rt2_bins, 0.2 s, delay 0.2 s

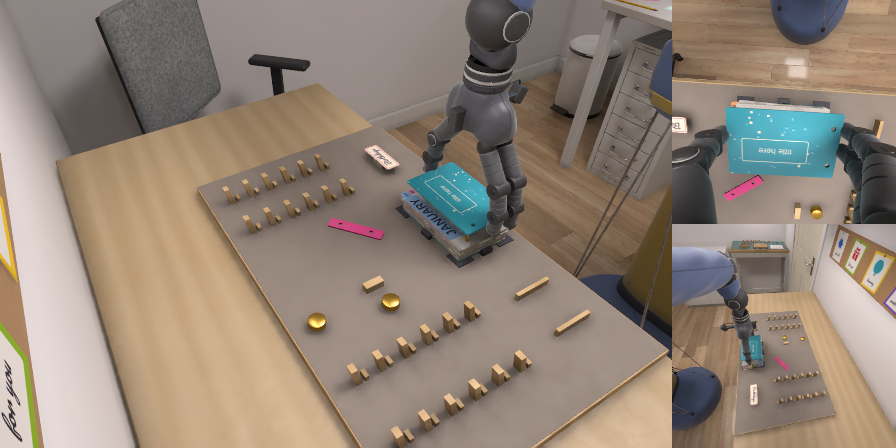R 695 -114 86, 0 -2 -100, -1 100 -2, 141, tips 0 -82 178, 15 81 179, -15 81 179. Base. Camera 1160 327 571, -35 -66 -67, -87 50 -3

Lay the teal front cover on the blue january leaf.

0 128 128 127 128 128 128 43 128 128 128 128 128 128 128 128 128 128 128 128
